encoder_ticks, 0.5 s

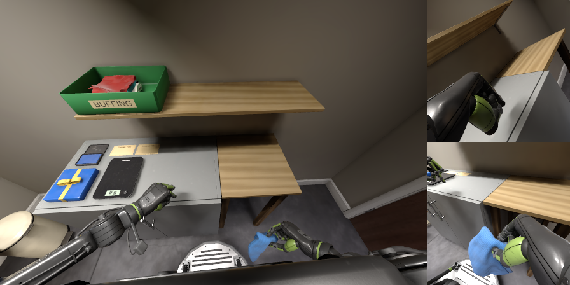R joints -10 87 -73 128 90 28 -2, 163 -216 823, -6 63 -78, 99 11 2, 0, tips 14 38 123, 16 56 124, 7 45 63, -10 43 56, -22 42 51. L joints -12 61 -35 129 0 -13 39, 332 135 873, 37 -35 -86, -63 59 -50, 0, tips 21 -44 80, 18 -47 124, 6 -43 74, -10 -40 66, -22 -38 60. Torso joints 474. Base. Camera 98 -7 1441, 67 -5 -74, -8 -100 0
1936,3043,1219,3504,3074,2362,2023,0,14,38,123,16,56,124,7,45,63,-10,43,56,-22,42,51,1908,2739,1652,3517,2048,1897,2490,0,21,-44,80,18,-47,124,6,-43,74,-10,-40,66,-22,-38,60,474,0,0,2048

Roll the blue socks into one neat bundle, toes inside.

2025,3003,1279,3517,2940,2160,2169,1,16,45,121,18,49,121,6,45,63,-10,43,56,-21,41,51,1908,2739,1652,3517,2048,1898,2490,0,21,-45,81,18,-48,125,6,-44,74,-10,-40,66,-22,-38,60,474,0,0,2048
